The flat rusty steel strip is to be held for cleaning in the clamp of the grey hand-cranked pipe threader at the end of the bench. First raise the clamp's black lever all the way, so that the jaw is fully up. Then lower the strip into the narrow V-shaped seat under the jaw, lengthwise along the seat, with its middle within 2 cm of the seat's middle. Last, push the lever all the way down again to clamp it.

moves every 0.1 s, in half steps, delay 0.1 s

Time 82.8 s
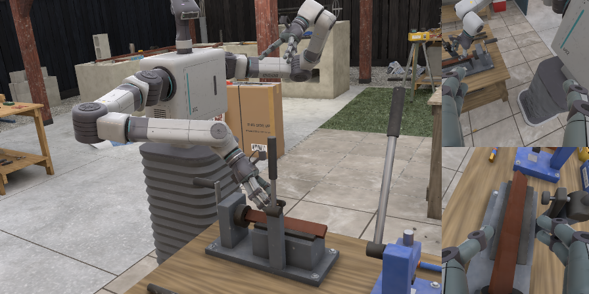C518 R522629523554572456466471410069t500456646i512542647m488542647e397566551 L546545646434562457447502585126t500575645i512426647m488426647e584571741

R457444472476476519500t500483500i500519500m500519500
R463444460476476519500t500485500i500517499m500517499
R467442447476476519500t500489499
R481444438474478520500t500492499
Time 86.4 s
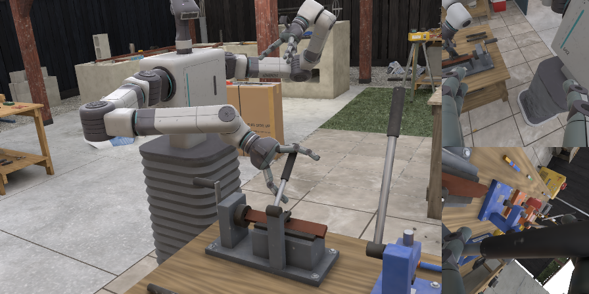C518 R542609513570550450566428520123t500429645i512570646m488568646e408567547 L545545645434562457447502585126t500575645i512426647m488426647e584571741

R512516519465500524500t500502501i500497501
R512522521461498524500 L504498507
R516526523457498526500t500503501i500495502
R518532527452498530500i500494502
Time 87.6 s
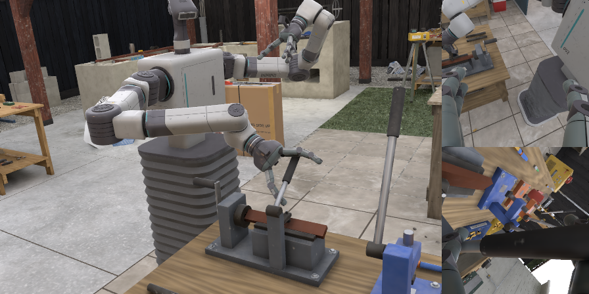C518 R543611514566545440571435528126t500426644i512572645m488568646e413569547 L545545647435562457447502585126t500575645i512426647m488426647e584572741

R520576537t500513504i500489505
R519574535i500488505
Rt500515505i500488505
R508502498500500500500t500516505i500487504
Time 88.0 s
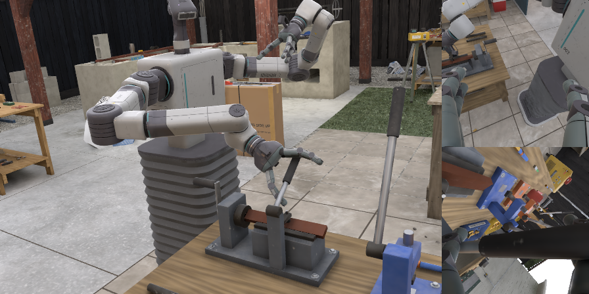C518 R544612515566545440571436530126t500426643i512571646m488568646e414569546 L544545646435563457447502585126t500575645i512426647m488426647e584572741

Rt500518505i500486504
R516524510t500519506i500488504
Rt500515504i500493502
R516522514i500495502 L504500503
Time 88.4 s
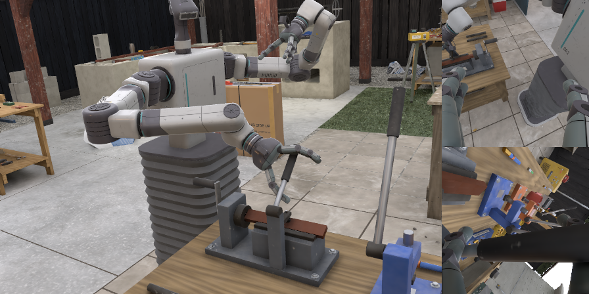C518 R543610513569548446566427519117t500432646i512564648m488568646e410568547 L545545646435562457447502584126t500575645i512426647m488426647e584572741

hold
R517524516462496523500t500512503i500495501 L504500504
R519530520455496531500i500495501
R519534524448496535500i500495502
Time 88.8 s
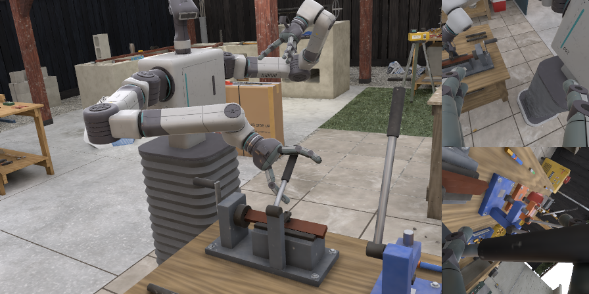C518 R543610513568548444568429521118t500432646i512566647m488568646e411568547 L545545646435562457447502585126t500575645i512426647m488426647e584572741

R520538526443496539500i500495502
R520542528441496543500
R520546528438496546500
R520548528437494549500
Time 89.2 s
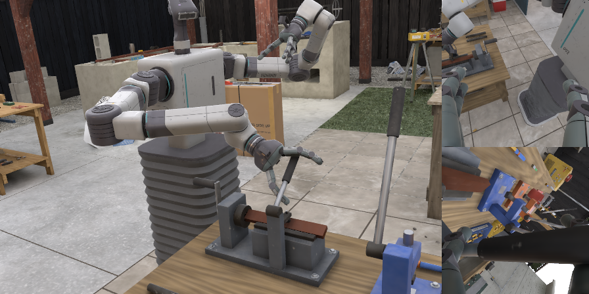C518 R544611514566545440569432524120t500431645i512568647m488568646e414570547 L545545646435562457447502585126t500575645i512426647m488426647e584572741

R520548528437494553500t500513504
R520548528437492553500
R520548528436492556500
R521550530440492554500t500519505e562508494
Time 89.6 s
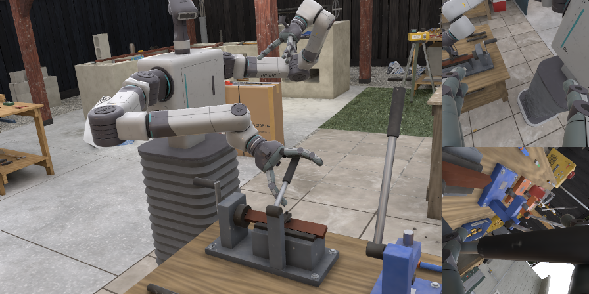C518 R544612514563544436572435527125t500425644i512568647m488568646e415570546 L544545646435562457447502585126t500575645i512426647m488426647e584572741

R520548528440490554500t500520505e564494493
R522546527440490554500t500521505e564494493
hold
Rt500521505
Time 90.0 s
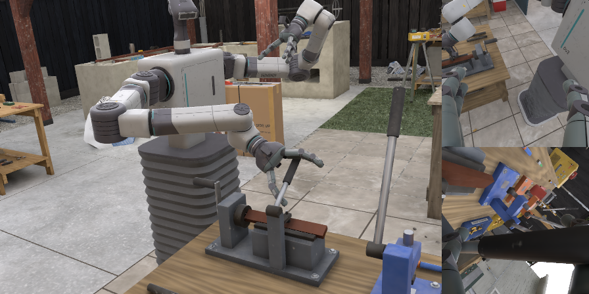C518 R544612514562544435573438528123t500428644i512568646m488568646e416567546 L545545646435562457447502585126t500575645i512426647m488426647e584572741

R521542525t500521505
Rt500522505
R520542523444490550500t500523506i500493503
R519542524445488552500
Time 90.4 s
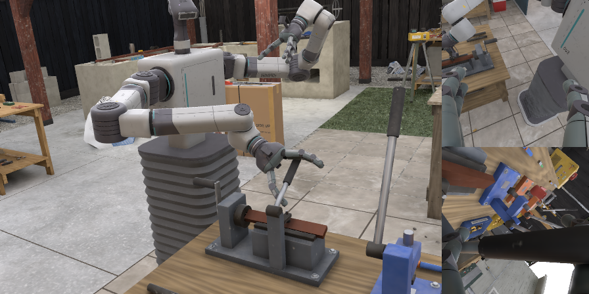C518 R544613514562544435574439529123t500428644i512569646m488568646e417568546 L545545646435562457447502585126t500575645i512426647m488426647e584572741

R517542525445488552500t500524506
R516542523444488550500t500525506
R513540522445488547500t500525506i500492503
R512536521446490544500t500525506
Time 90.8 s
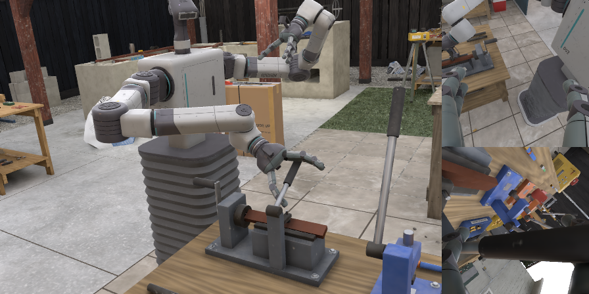C518 R544615515561547435577445532123t500429645i512569647m488568646e418567546 L545545646435562457447502585126t500575645i512426647m488426647e584572741

R512532519449490541500t500525505
R513530518t500525505
Ri500491503
R512524516453490532500
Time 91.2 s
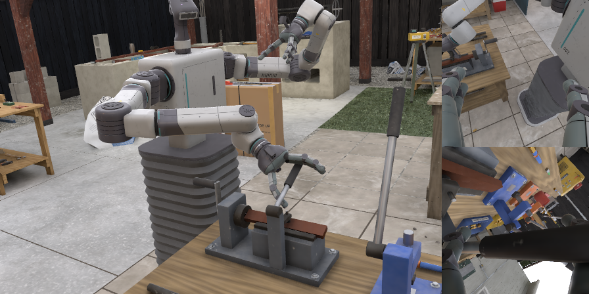C518 R545618517558548435580452535118t500433646i512568647m488568646e420568546 L545545646435562457447502585126t500575645i512426647m488426647e584572741

hold
Rt500513502i500499500
R505496502t500511502
R505496502471492514500t500509502i500500499
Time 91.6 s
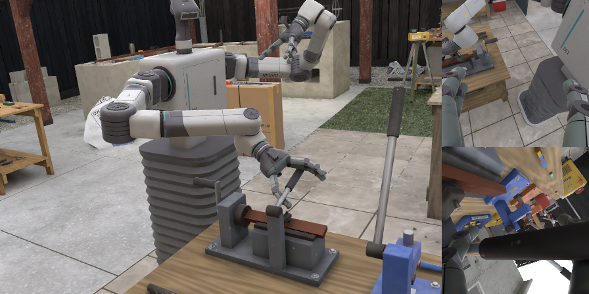C518 R545620518557547432582456538110t500440648i512566647m488568646e422569545 L545545646435562457447502585126t500575645i512426647m488426647e584572741

R505494502479492508500t500508501i500499500
R504494503488492504500t500506501
R502494504500492496500t500505501
R489490510505494493500t500503501i500501500
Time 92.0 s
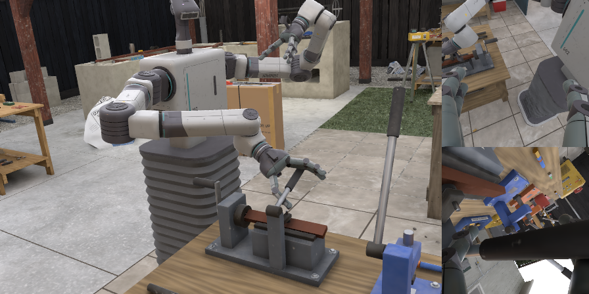C518 R546620518559548435579452537109t500441648i512565647m488568646e420568546 L546545646434562457447502585126t500575645i512426647m488426647e584572741

R470486517504496494500t500499500
R452478526t500496499i500502499
R444472532497498499500t500492498
R444456536t500491498
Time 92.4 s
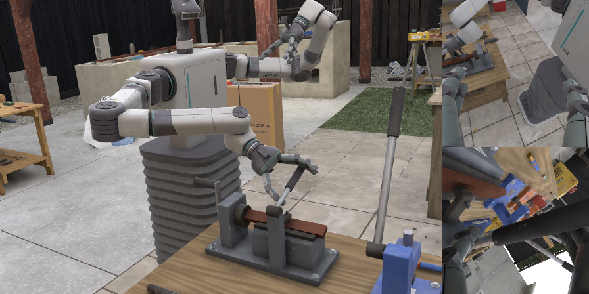C518 R538616522562547437577448538112t500438648i512567647m488568646e410567547 L546545646434562457447502585126t500575645i512426647m488426647e584571741

R447436542500500500500t500493498i500501500
R455426540
R457426539t500498499
R464440531
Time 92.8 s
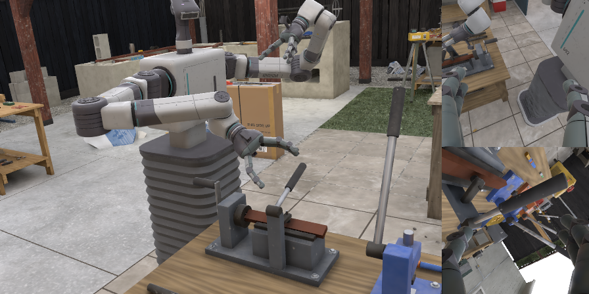C518 R528603530562547437577448538119t500432646i512568646m488568646e399562550 L546545646434562457447502585126t500575645i512426647m488426647e584572741

R474456524
R485472514
hold
hold
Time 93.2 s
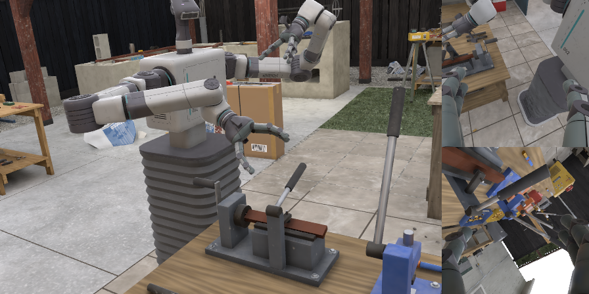C518 R524597533562547437577448538119t500431645i512568646m488568646e395561551 L546545646434562457447502585126t500575645i512426647m488426647e584572741

hold
R499496503
hold
hold
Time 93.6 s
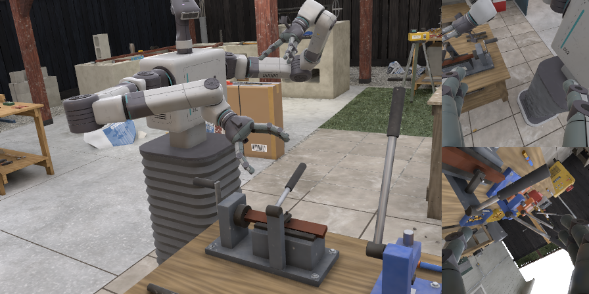C518 R524597533562547437577448538119t500431645i512568646m488568646e395561551 L546545646434562457447502585126t500575645i512426647m488426647e584572741

hold
hold
hold
hold
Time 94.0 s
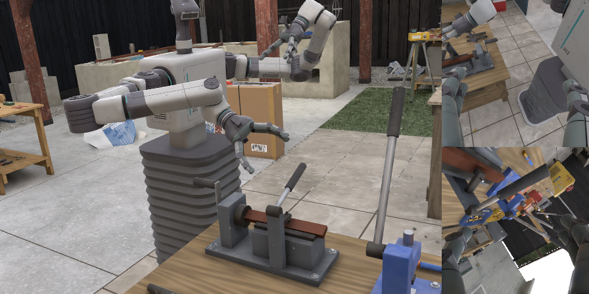C518 R524597533562547437577448538119t500431645i512568646m488568646e395561551 L546545646434562457447502585126t500575645i512426647m488426647e584572741

done
